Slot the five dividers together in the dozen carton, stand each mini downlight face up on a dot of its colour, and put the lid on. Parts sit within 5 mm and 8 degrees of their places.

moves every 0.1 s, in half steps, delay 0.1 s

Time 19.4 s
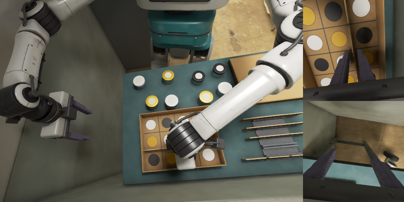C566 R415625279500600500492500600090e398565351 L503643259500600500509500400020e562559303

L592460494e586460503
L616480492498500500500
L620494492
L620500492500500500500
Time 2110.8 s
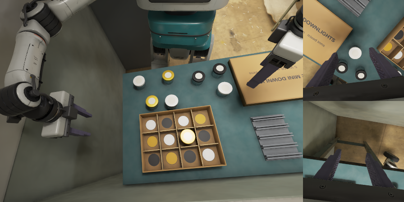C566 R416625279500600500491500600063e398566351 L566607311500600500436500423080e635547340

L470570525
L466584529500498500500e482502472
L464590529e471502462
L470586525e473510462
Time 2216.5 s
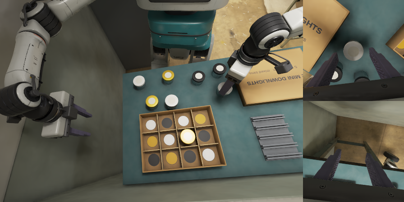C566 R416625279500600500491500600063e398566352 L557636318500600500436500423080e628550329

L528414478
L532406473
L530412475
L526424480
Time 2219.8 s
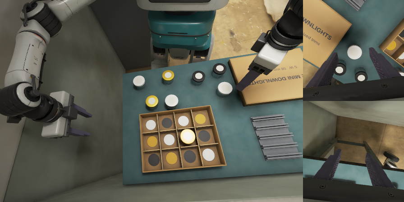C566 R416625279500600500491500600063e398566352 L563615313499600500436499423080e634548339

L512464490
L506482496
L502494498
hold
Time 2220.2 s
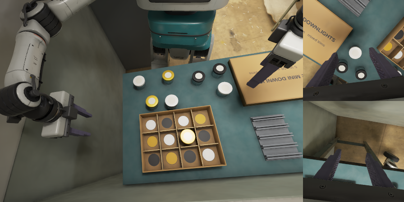C566 R416625279500600500491500600063e398566352 L566606310500600500436500423080e635546340

hold
L494516504
L486534512
L476554518
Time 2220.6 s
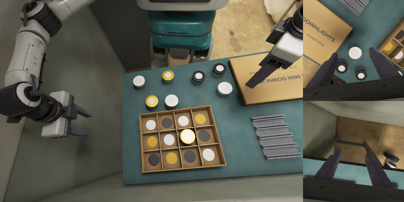C566 R416625279500600500491500600063e398566352 L566608311500600500436500423080e635546340

L470570525
L466584529e480502472
L464592529e473502464
L470586525e475510464
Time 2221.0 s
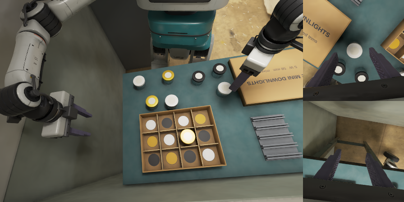C566 R416625279500600500491500600063e398566352 L559624316501600500436500423080e632547335

L480574518e481516470
L488556510
L494538504
L498520500
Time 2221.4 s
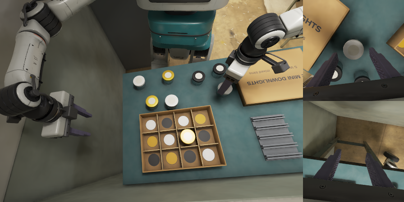C566 R416625279500600500491500600063e398566351 L555639320500600500436500423080e627550328

hold
hold
hold
hold
L504484496
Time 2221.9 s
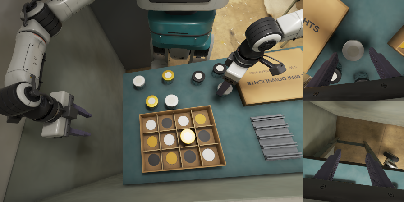C566 R416625279500600500491500600063e398566352 L555641320500600500436500423080e626551327

L510466492
L518446486
L524430480
L530414475e523484538
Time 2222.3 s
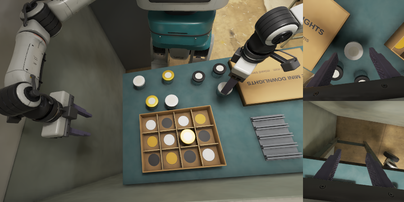C566 R416625279500600500491500600063e398566352 L558632317500600500436500423080e629550331

L532406473e521482536
L528412476e514484528
L526426480
L520446484
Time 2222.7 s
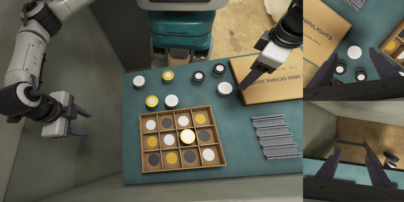C566 R416625279500600500491500600063e398566352 L564613312499600500436499423080e634547339

L512464490
L506482496
hold
hold
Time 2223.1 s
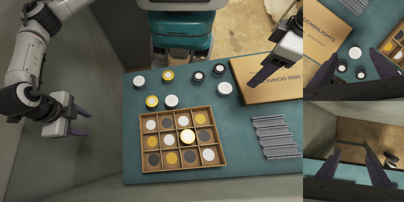C566 R416625279500600500491500600063e398566352 L566606310500600500436500423080e635546340

L494516504
L486534510
L478554518
L470570525
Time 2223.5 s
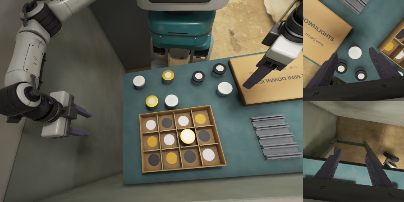C566 R416625279500600500491500600063e398566352 L564611312500600500436500423080e634546339

L466584529e482504472
L465592531e475504464
L470586525e473512462
L478574518e479514468
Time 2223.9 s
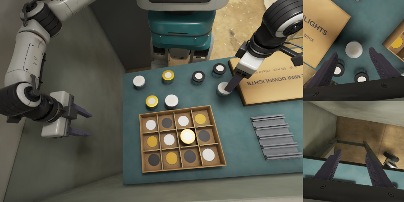C566 R416625279500600500491500600063e398566351 L557630318501600500436501423080e630547333

L488556510e486514478
L494538504e490512486
L498520502
hold
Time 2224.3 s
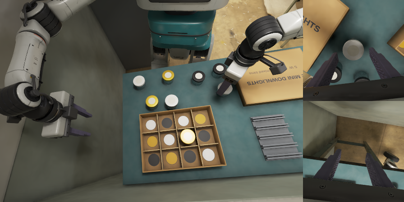C566 R416625279500600500491500600063e398566351 L555641320500600500436500423080e626550327

hold
hold
L506484494
L512466490
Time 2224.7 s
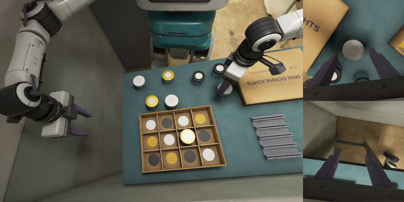C566 R416625279500600500491500600063e398566352 L555641320500600500436500423080e626551327

L518446486
L524430482
L528414476
L532406473e521482536
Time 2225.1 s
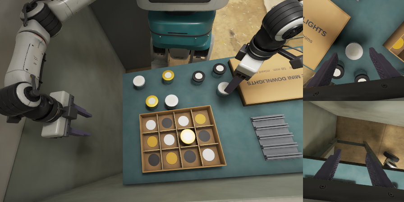C566 R416625279500600500491500600063e398566352 L559627316500600500436500423080e631549333

L530412475
L526426480
L518446484
L512464488
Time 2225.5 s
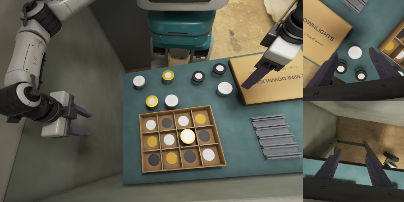C566 R416625279500600500491500600063e398566352 L565609311499600500436500423080e635547340

L506482494
L502494498
hold
hold
L494516506
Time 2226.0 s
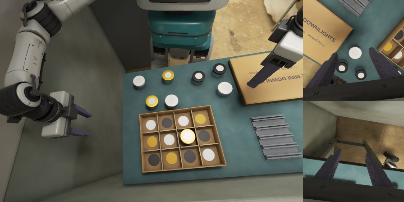C566 R416625279500600500491500600063e398566352 L566606310500600500436500423080e635546340

L486534512
L478554518
L470570525e488502480
L466584529e482502472
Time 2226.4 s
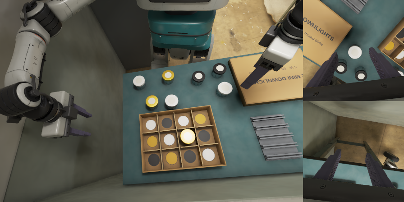C566 R416625279500600500491500600063e398566352 L564613313500600500436500423080e634547338

L466590529e475506464
L472586524e473512464
L478574518e477514468
L486556510
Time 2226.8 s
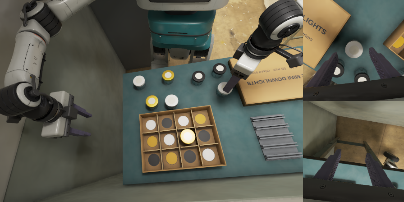C566 R416625279500600500491500600063e398566352 L557632318501600500436501423080e629548331

L494540504
L500520500
hold
L500500500
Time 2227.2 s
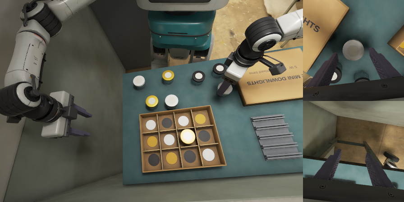C566 R416625279500600500491500600063e398566351 L555641320500600500436500423080e626550327

hold
L500498500
L504484496
L510468492
L518448486
